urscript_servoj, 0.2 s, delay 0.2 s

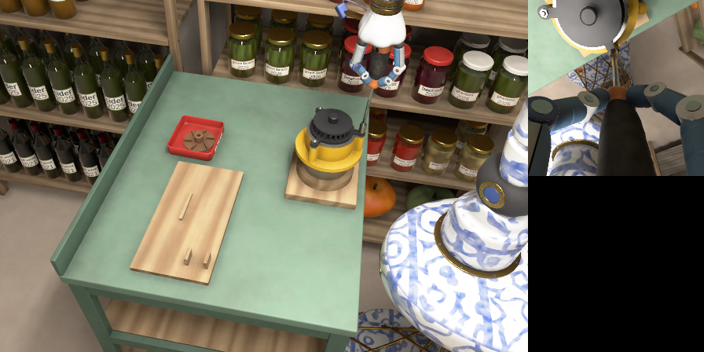R joints 48 -2 5 112 -3 71 107, 297 -237 314, -5 -2 -100, -85 -52 6, 18, tips 0 -14 145, 16 9 145, -16 9 145. Torso joints 586. Base. Camera 386 595 879, 10 -67 -73, -98 -18 3
servoj([0.8451, -0.0326, 0.0959, 1.9587, -0.0514, 1.2417, 1.8634])
rq_move(222)
set_thumb([0.000, -0.014, 0.145])
set_index([0.016, 0.009, 0.145])
set_middle([-0.016, 0.009, 0.145])
set_torso([0.586])
set_base([0.000, 0.000, 0.0000])

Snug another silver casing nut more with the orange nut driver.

servoj([0.8031, -0.0623, 0.0649, 1.8957, -0.0547, 1.3199, 1.0838])
rq_move(249)
set_thumb([0.001, -0.006, 0.142])
set_index([-0.011, 0.002, 0.130])
set_middle([0.008, -0.003, 0.131])
set_base([0.000, 0.000, -0.0001])
